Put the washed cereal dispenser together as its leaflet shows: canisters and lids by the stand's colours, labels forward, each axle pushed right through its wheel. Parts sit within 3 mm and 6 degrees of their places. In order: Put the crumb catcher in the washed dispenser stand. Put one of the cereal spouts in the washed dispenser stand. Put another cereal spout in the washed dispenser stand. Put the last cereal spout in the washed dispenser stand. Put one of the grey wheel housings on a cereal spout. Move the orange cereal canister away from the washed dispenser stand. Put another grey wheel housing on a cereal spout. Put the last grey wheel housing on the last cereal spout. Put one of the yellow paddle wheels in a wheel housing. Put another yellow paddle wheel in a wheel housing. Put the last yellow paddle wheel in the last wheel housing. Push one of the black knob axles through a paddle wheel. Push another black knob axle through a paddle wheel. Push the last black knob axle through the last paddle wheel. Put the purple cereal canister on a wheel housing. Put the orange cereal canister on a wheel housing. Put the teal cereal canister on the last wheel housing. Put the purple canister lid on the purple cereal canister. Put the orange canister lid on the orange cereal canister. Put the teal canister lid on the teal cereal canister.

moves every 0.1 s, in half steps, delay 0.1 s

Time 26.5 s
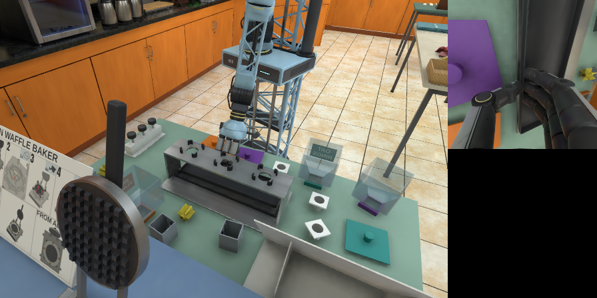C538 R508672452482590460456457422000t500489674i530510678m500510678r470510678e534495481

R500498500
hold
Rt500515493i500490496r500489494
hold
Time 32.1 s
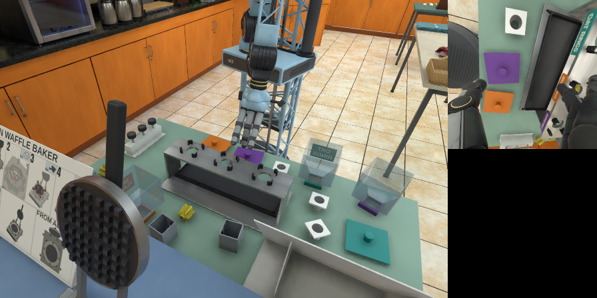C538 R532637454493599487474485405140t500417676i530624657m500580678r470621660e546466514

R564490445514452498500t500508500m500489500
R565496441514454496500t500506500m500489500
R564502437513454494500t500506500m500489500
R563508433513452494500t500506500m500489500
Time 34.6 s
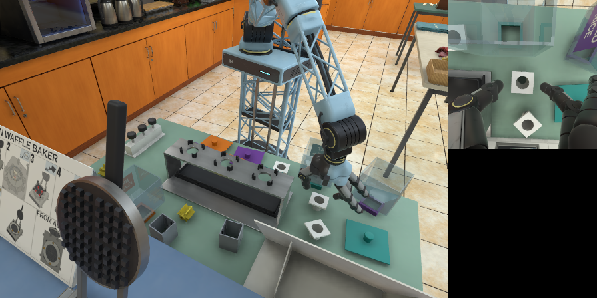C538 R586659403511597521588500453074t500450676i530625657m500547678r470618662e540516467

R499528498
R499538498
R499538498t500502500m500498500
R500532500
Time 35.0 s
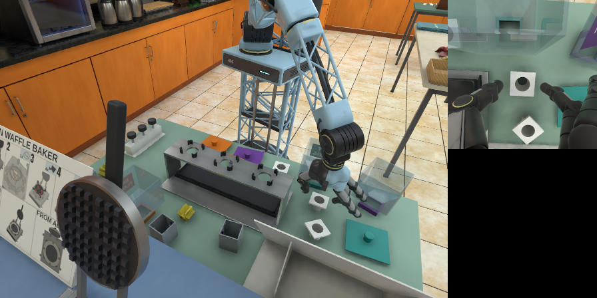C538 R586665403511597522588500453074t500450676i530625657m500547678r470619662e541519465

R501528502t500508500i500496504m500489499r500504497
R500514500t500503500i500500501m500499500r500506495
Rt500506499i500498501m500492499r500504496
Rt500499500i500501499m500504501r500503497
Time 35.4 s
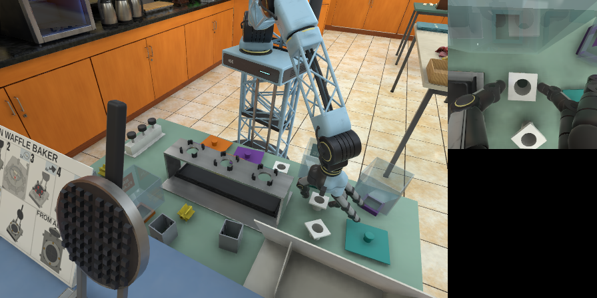C538 R586669403511597522588500453064t500454676i530624658m500541678r470623659e541523464

Ri500503498
Rt500501501i500504496m500499501
Rt500506500m500495500
Rt500510500m500491500
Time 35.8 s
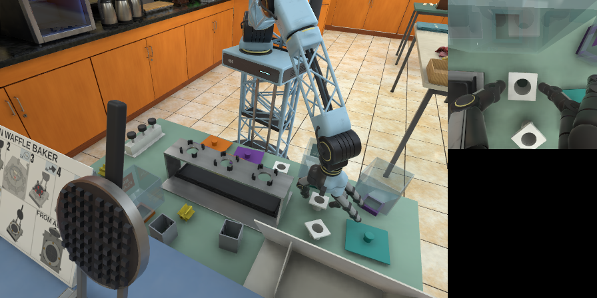C538 R586669403511597521588500453062t500456676i530624657m500541678r470624657e541523464

Rt500505500m500494500
Rt500501500m500499500
Rt500503499i500498502m500492498r500499501
Rt500508498i500494505m500486496r500493506
Rt500512497i500493506m500481495
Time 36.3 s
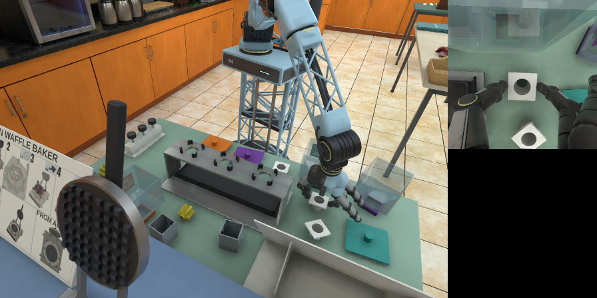C538 R586669403511597521588500453055t500459676i530624658m500537678r470624658e541523464

R501496502i500492506r500492506
R499474502501504502500t500513498i500492506m500482496r500492506
R493444506501510502500i500492506r500492506
R479412514501522504500i500492505r500492505
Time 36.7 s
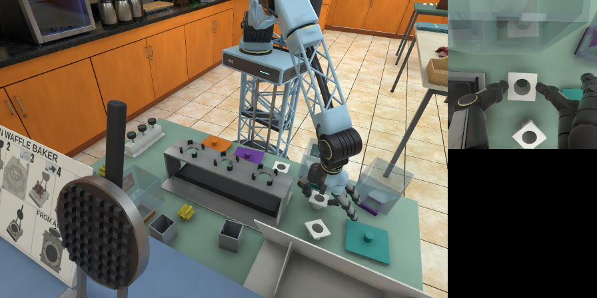C538 R586664403511597521587501450053t500461676i530613666m500536678r470613667e541519466

R462392527502534508500i500492505r500492505
R445388534502544508500i500492505r500492505
R432392539502548508500i500492505r500492505
R413404540500552508500i500492504r500492504
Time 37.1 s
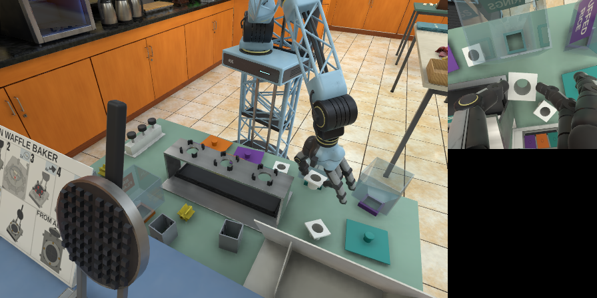C538 R575643409512598518569505428053t500461676i530604672m500537678r470603673e537498478

R403414539500556506500i500492504r500495502
R392428537500560506500
R383442534499564504500i500496502r500496501
R377458529497564503500e471446562
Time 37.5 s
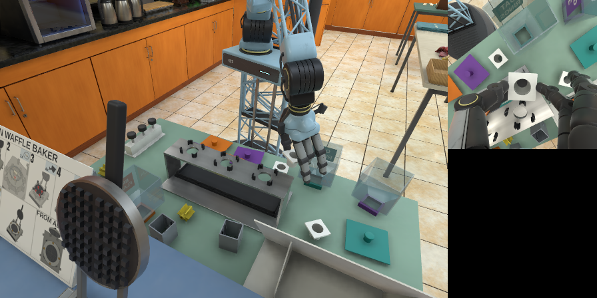C538 R554627417514598511533505406053t500461676i530596676m500537678r470597675e530482494

R372470526496566501500
R371484520498566499500
R367496515498564499500
R368508511497562497500
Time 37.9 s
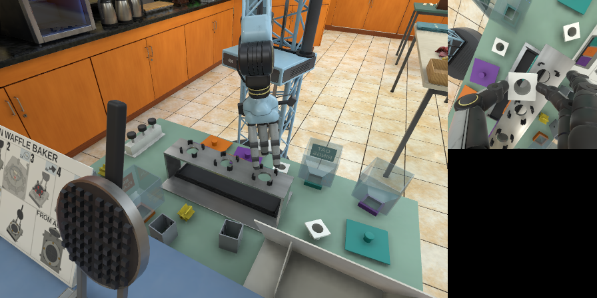C538 R528624421518598500487503401053t500461676i530595676m500537678r470594676e522475503

R376516509494560493500
R398524505494546493500
R428528503492530494500
R465524501
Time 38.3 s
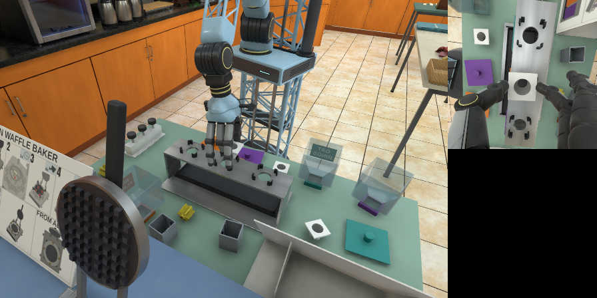C538 R508627422521597491456501410053t500461676i530595676m500537678r470594676e514475505

R488518501498504501500
R500512500
R502512499
R500510500
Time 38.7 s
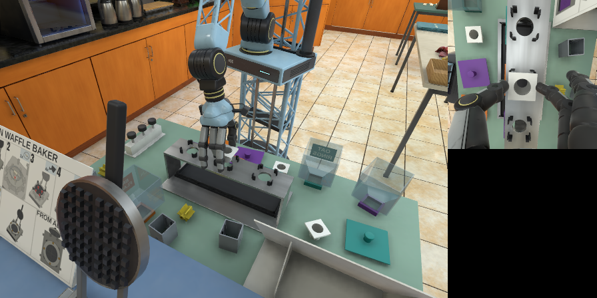C538 R505631421521597489453500412053t500461676i530595676m500537678r470594676e510477504

R501508502
hold
R500502500
hold
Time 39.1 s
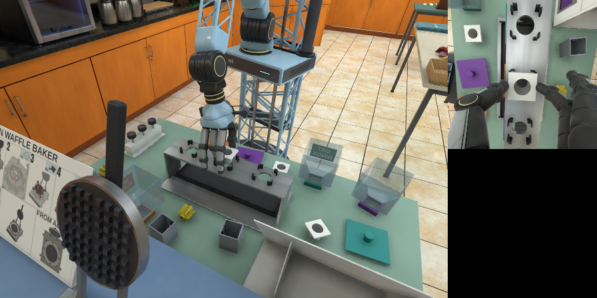C538 R505632422521597489453500412053t500461676i530595676m500537678r470594676e509478503

hold
R500500500
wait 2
R501502502499500498500
R499506502499500496500
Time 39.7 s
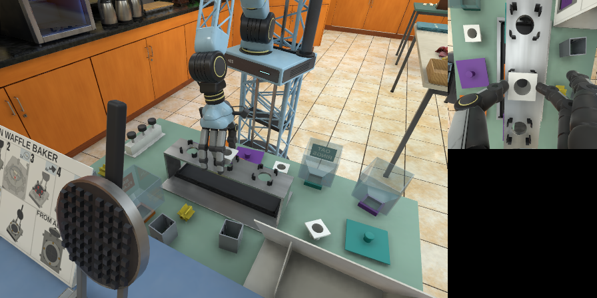C538 R505633421521597489453500412053t500461676i530595676m500537678r470594676e509478503

R499508502499500496500
R498510501
R500512500
R500512500
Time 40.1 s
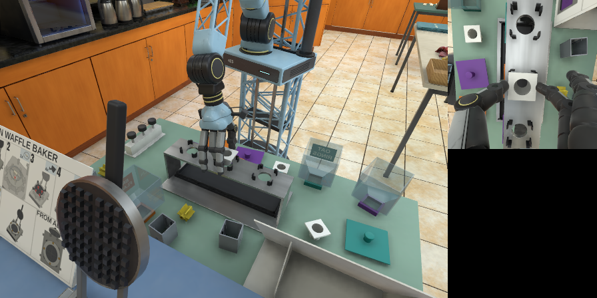C538 R505635422522597488453500412053t500461676i530595676m500537678r470594676e507480502

R500512500
R501512502
R500512500
R500510500
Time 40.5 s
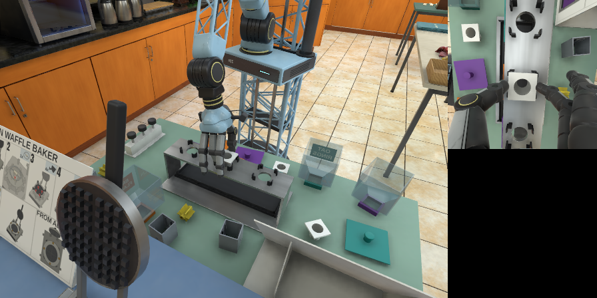C538 R505637422523597489453500412053t500461676i530595676m500537678r470594676e506481501

R500510500
R500512500
R500512500
R500512500
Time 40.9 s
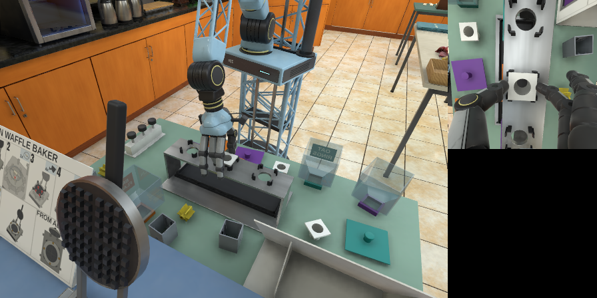C538 R505640422523597488453500412053t500461676i530595676m500537678r470594676e505482500

R501508502
R500500500
hold
hold
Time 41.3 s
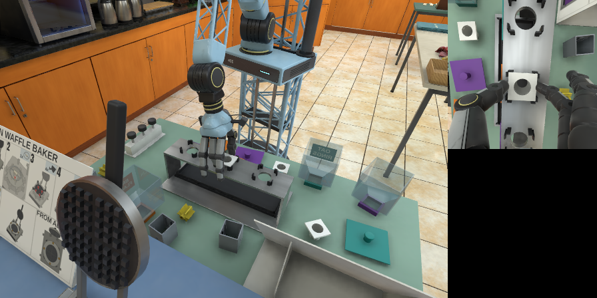C538 R505640421523597488453500412053t500461676i530595676m500537678r470594676e505483499

R501500502
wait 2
Rt500509498m500486497
R500498500t500503499m500495499
Rt500499500m500501500
R500496500
R498490501t500499500
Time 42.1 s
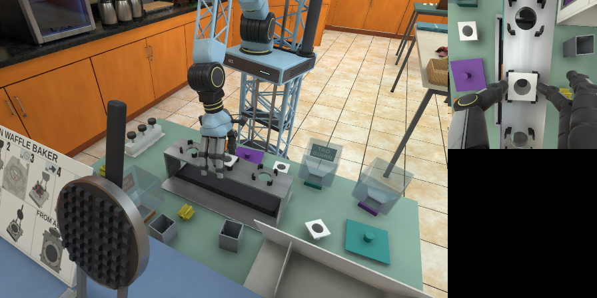C538 R505640422523597488453500412056t500460676i530595676m500538678r470594676e505482500

R498480501t500499500m500501500
R500472500t500497500i500504498m500503500r500504498
R500472500t500493500i500512494m500507500r500512494
R500480500t500494500i500519489m500505500r500516491
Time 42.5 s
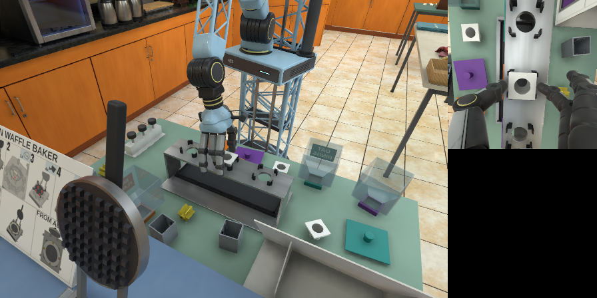C538 R505635422522597488453500412061t500457676i530599674m500541678r470598674e507480502

Rt500496500i500519488r500520488
Ri500516489
Ri500512491r500510493
R504498499498498501500t500498500m500502500r500508494
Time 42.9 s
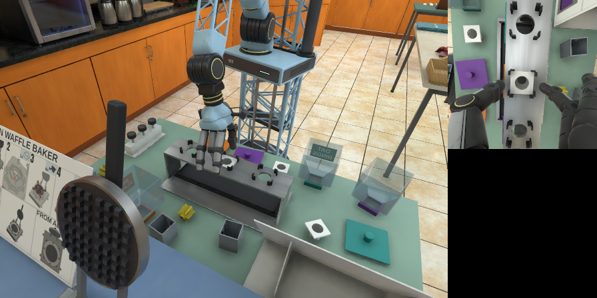C538 R505634422523597488453500412068t500453676i530619662m500544678r470617663e507479503

R517492493497484505500t500497500i500504497m500503500r500507495
R535484482496466509500m500503500r500505496
R561480467493446514500
R581480455494436516500i500501499
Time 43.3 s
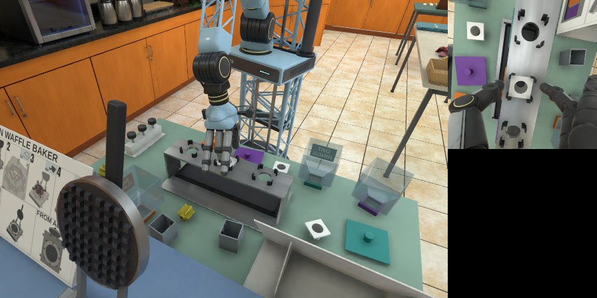C538 R510632419520597489468496405072t500451676i530623658m500547678r470624657e509479502

R591482446494432516500i500502498
R594484441496432516500
R593490440496432516500
R592494440498430515500i500503497
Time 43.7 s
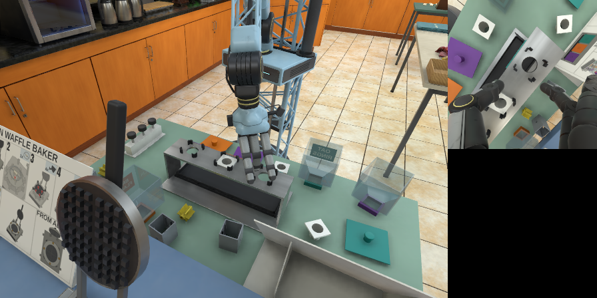C538 R528629408513599494517492402073t500451676i530622659m500547678r470624657e519480497

R589500439497430513500
R587506439499430513500
R583512440499430511500
R581516441500432508500
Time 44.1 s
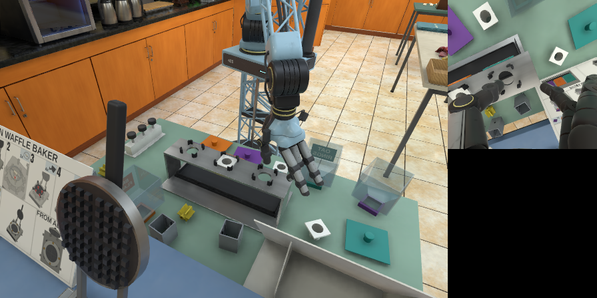C538 R549629394505600499568496427073t500451676i530622659m500547678r470625657e529490486

R576526444500432508500
R574534445500430506500
R573544447499430504500
R567552451501430502500
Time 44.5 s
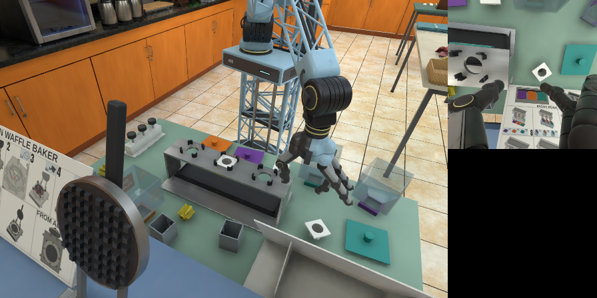C538 R564636383500600501595500469073t500451676i530622659m500547678r470625657e534503475

R563566458500430500500
R556578462498432499500
R541578474498442499500
R525570485498456499500
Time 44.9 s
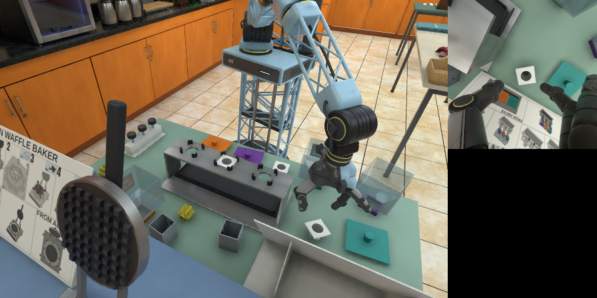C538 R575651375500600502599500516073t500451676i530622659m500547678r470625657e537520465

R511548495498476499500
R502528499
R500512500
R500508500
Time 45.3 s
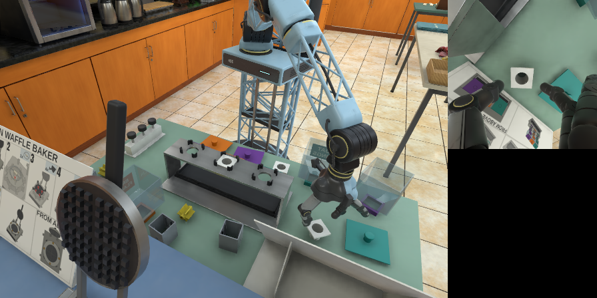C538 R577658374500600501596500527073t500451676i530622659m500547678r470625657e538526463

hold
R499502502500500500500
hold
hold
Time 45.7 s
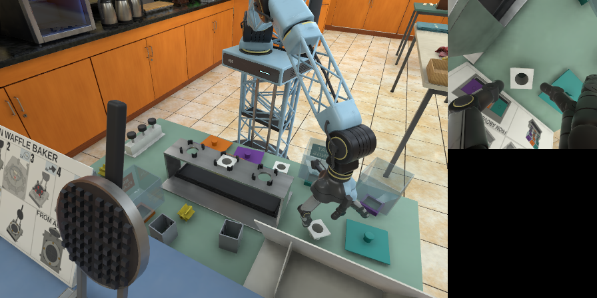C538 R577659375500600501596500527073t500451676i530622659m500547678r470625657e538526462

hold
R499512498
R497528497498498501500
R498538499
R498538501t500502500i500502498m500498500
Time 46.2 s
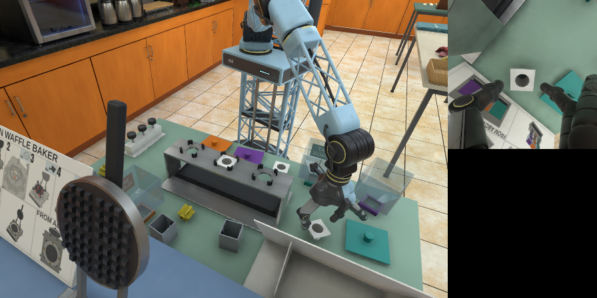C538 R576664374500600500596500527073t500451676i530622659m500547678r470625657e538529461

R500532500m500497500
R500528500t500506499i500500499m500491499r500496504
R500516500t500501500i500503497m500499500r500501500
Rt500501500i500505496
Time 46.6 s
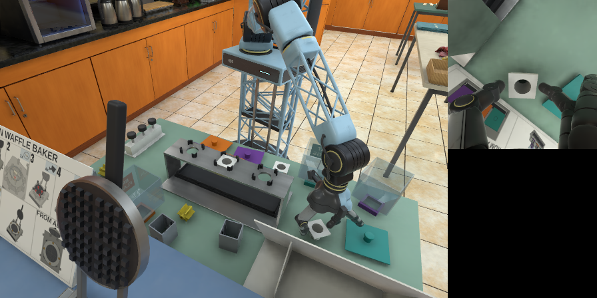C538 R576669374500600500596500527064t500454676i530619662m500542677r470623658e539533460

Ri500505496
Ri500505496
Rt500502500m500498500
Rt500505500m500494500
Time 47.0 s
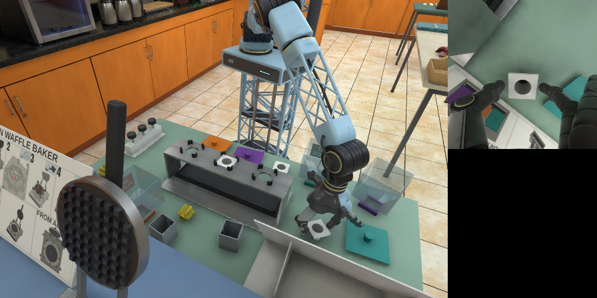C538 R576669374500600500596500527067t500454676i530624657m500544678r470624658e539533460

Rt500508500m500491500
Rt500510500m500490500
Rt500504499i500499501m500495499r500499500
Rt500506499i500495505m500490498r500497503
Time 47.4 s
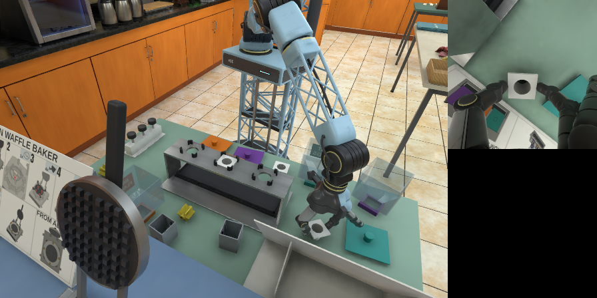C538 R576669374500600500596500527055t500460676i530625657m500538678r470624658e539533460

Rt500510498i500493506m500483496r500493505
Rt500511498i500492507m500483496r500492506
R501494502t500513498i500490507m500482496r500492506
R499474502500502500500i500493505r500492505
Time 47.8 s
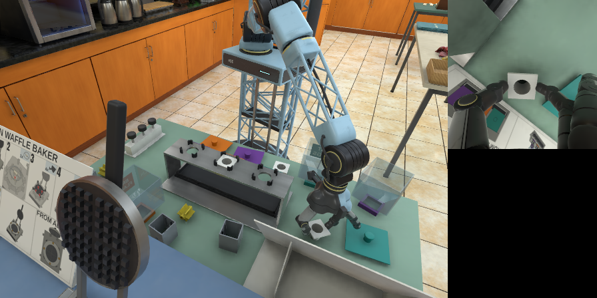C538 R576669374500600500596500527053t500460676i530616665m500536678r470615665e539533460

R493448504500506500500i500494504r500492505
R481416513500514500500i500492505r500492505
R467396523500522500500r500492505
R457386532500528500500t500512497i500494503m500481495r500492505
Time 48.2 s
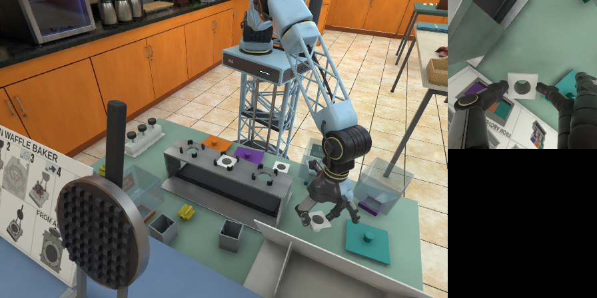C538 R573654376500600499598500518053t500461676i530605671m500537678r470605672e536520465

R451388540502534499500i500495502r500493504
R445396548504540499500i500496502
R436404555502544499500i500494503r500498501
R424424564502550499500e479412568
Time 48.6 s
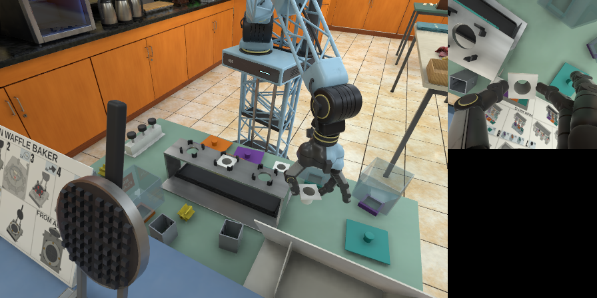C538 R564635384500600499600500496053t500461676i530600674m500537678r470598675e532505474

R414446573502552499500
R406476575504548499500i500497501r500499500
R405496571504540499500
R422512556502528499500
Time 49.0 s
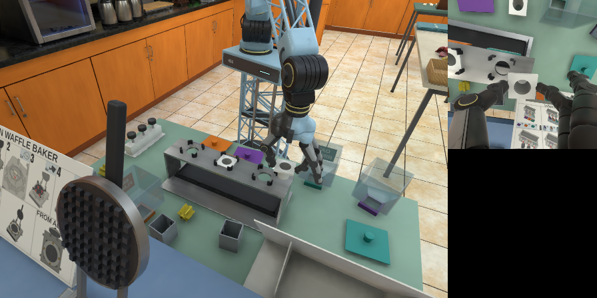C538 R544626400501600500591499459053t500461676i530595676m500537678r470597676e525486490

R446516539502516501500r500497501
R472516520
R489516507
R498514501
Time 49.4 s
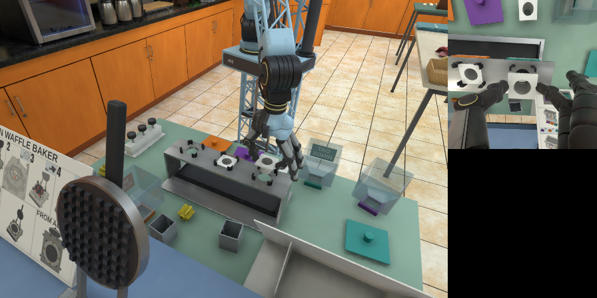C538 R536629405500600500588500453053t500461676i530594676m500537678r470595676e522484492

R500512500
R500510500
R500508500
hold
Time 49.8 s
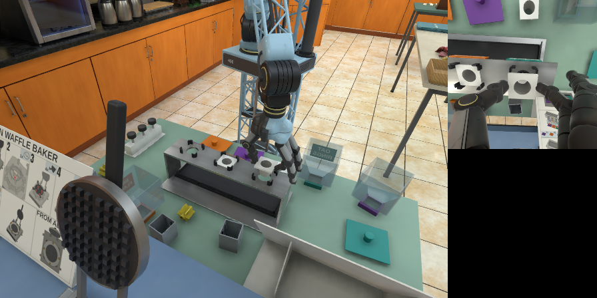C538 R536632406500600501588500453053t500461676i530594676m500537678r470594676e522486491

R500502500
hold
hold
R500500500
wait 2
R500502500
R501504498498500499500
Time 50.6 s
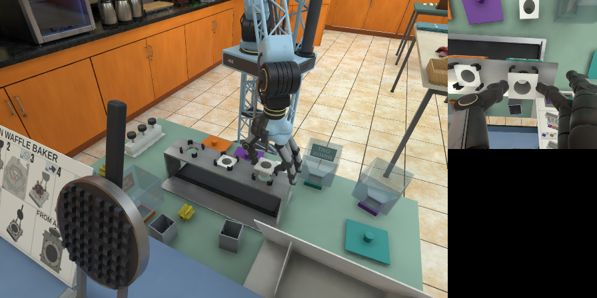C538 R536632405500600501588500453053t500461676i530594676m500537678r470594676e522486490

R501508498
R500510500
R500510500
R500510500
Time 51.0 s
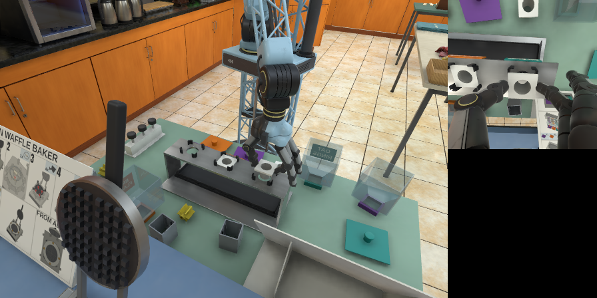C538 R537634405501600500588499453053t500461676i530594676m500537678r470594676e522487489

R500510500
R500512500
R500512500
R501510502
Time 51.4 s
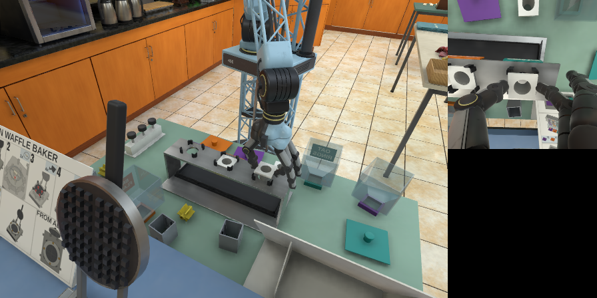C538 R537637405501600500588499453053t500461676i530594676m500537678r470594676e522488489

R499508502
R500508500
R500510500
R500510500
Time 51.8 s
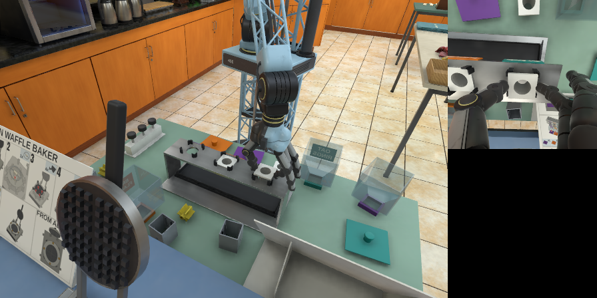C538 R537639405501600500588499453053t500461676i530594676m500537678r470594676e522489488

R500510500
R500510500
R500510500
R500500500
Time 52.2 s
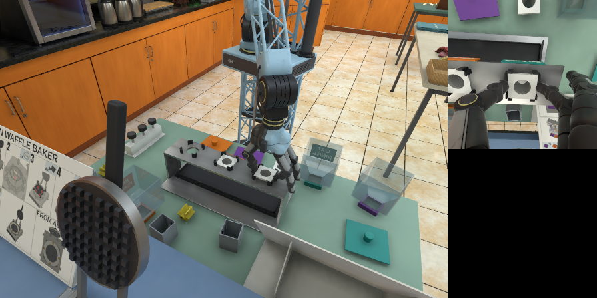C538 R537640405501600500588499453053t500461676i530594676m500537678r470594676e522490486

hold
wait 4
Rm500482496
R499498502t500505499m500491498
Rt500499500m500499500
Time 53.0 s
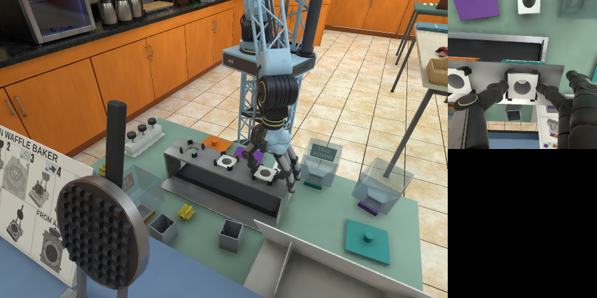C538 R537640405501600500588499453053t500461676i530594676m500537678r470594676e522490487

Rm500501500
R500496500
R500490500t500499500m500501500
R500480500m500501500
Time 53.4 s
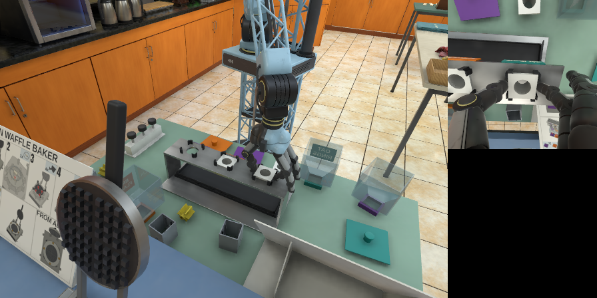C538 R536640405501600500588499453057t500459676i530594676m500539678r470594676e522490487

R500472500t500494500i500504498m500505500r500504498
R500470500t500494500i500516492m500506500r500516492
R500480500t500495500i500517491m500505500r500517491
Ri500516490r500516490
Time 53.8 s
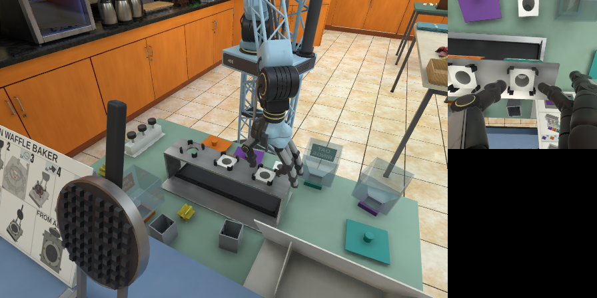C538 R537634405501600499588499453067t500454676i530607670m500544678r470607670e522487489

Rt500499500i500514490r500514490
Ri500513490r500513490
R501498504500498500500t500498500m500502500
R504490515500482500500t500497500i500504496m500503500r500505496
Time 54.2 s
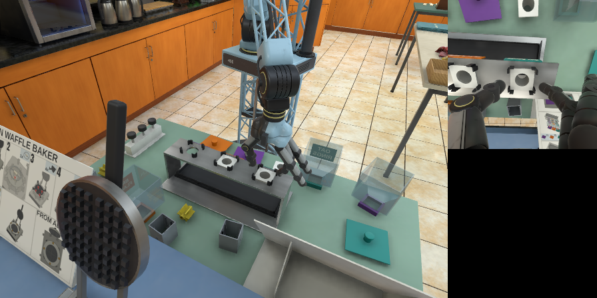C538 R537634405501600500589499454068t500453676i530623659m500545678r470622659e522487489

R511480532500464500500i500502498
R518476553500446500500i500502498
R528478565499436498500i500504496r500501499
R529486569500432500500
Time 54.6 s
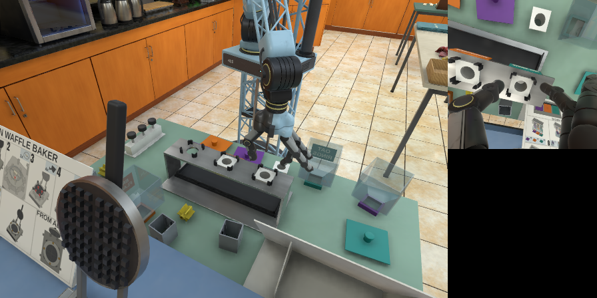C538 R540630414501600499599499486073t500451676i530622659m500547678r470623658e519481496

R526492567500430500500
R527500563500430500500i500503497
R526508559502430499500i500503497
R530516556502430499500
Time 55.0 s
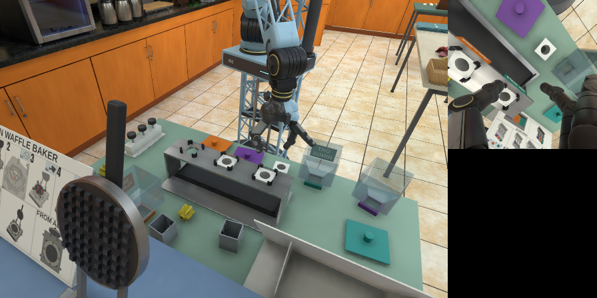C538 R546630428501600499593500536073t500451676i530621660m500547678r470623658e515477502

R531526552502432499500
R532536551500432500500
R536548550500432500500i500503497
R541568551500434500500
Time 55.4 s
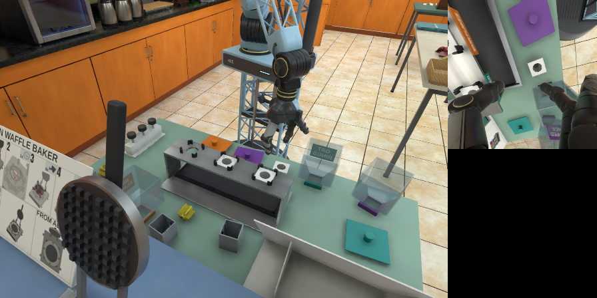C538 R552637438500600500565500576073t500451676i530621660m500547678r470623658e513479501

R544586548502440499500
R537586538502462499500i500503497
R525574524500484500500
R511550511
